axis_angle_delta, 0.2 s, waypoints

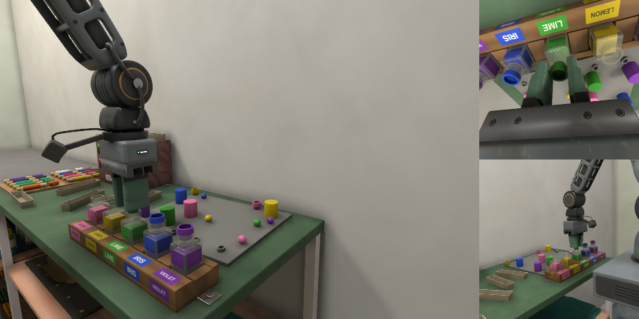R 375 2 103, 0 0 -100, 6 100 0, 22. Base. Camera 143 -418 250, 77 61 -18, 62 -78 -1

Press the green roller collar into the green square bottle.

position: 0.0 -0.1 -1.3; gripper: 0.0
base: 0.0 0.0 0.0
